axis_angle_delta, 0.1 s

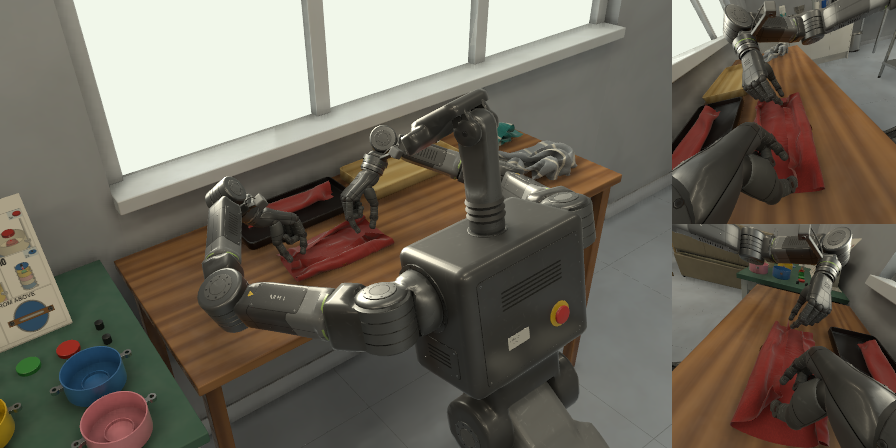R 546 -72 44, -40 8 -91, 20 98 0, 14, tips 15 26 124, 15 67 126, 6 44 74, -10 40 66, -21 39 59. L 554 126 47, -40 -8 -91, -19 98 0, 14, tips 15 -27 125, 16 -67 125, 6 -44 74, -10 -40 66, -21 -39 59. Base. Camera -550 696 937, 71 -44 -55, -56 -82 -6

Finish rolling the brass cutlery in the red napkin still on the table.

right position: 1.5 -0.1 1.2; rotation: -0.23 -0.97 -0.01 6.1; gripper: 1.7; thumb: 0.0 -0.3 0.0; index: 0.0 0.2 0.0; middle: 0.0 0.0 0.0; little: 0.0 0.0 0.0
left position: 1.4 -0.5 1.1; rotation: 0.15 -0.98 0.09 6.5; gripper: 1.7; thumb: 0.0 0.2 0.0; index: -0.1 -0.3 0.0; middle: 0.0 0.0 0.0; ring: 0.0 0.0 0.0; little: 0.0 0.0 0.0
base: 0.0 0.0 0.0
